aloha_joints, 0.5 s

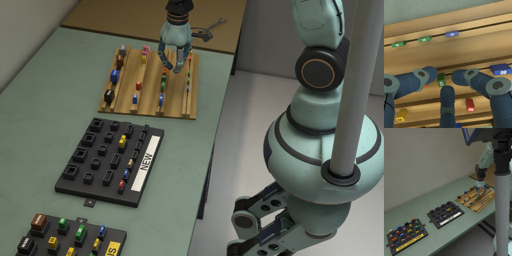R joints 17 13 121 4 39 -78, 371 -112 98, 0 1 -100, 53 85 1, 17, tips 0 -23 147, 12 7 146, -12 6 146. Torso joints 273. Base. Camera 150 1034 864, 10 -75 -65, -98 -19 7
[0.290, 0.225, 2.109, 0.076, 0.676, -1.358, 0.12, 0.000, -0.023, 0.147, 0.012, 0.007, 0.146, -0.012, 0.006, 0.146, 0.273, 0.000, 0.000, 0.000]

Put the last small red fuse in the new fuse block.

[0.543, 0.311, 1.993, 0.115, 0.719, -0.960, 0.13, 0.000, -0.023, 0.147, 0.012, 0.007, 0.146, -0.012, 0.006, 0.146, 0.273, 0.000, 0.000, 0.000]
